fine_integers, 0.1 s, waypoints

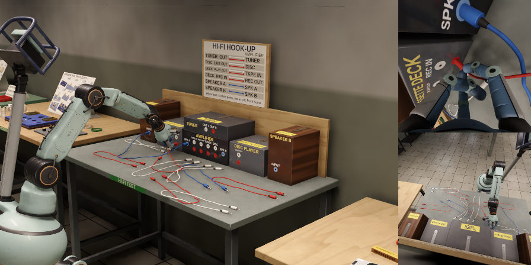R 707 37 40, 65 18 -74, -76 15 -63, 13, tips 0 28 100, 8 0 141, -8 0 142. Base. Camera -935 -1950 745, 66 71 -24, 73 -68 0
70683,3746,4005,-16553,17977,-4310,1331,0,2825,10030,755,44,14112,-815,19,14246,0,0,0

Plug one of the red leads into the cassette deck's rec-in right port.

70652,3729,3995,-16565,17983,-4296,2303,0,2808,9978,1455,444,14012,-1515,418,14146,32,0,-6
